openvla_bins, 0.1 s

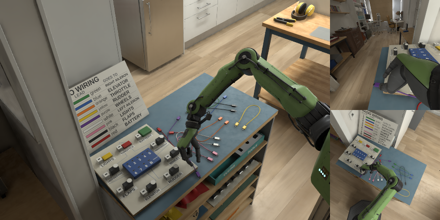R 122 214 1278, 37 92 12, -85 38 -36, 9, tips 15 30 125, 16 63 126, 6 43 74, -10 40 66. Base. Camera 1941, -4 -75 -66

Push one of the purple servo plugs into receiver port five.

128 131 130 128 128 128 23 128 128 128 128 128 128 128 128 128 128 128 128 128 128 128
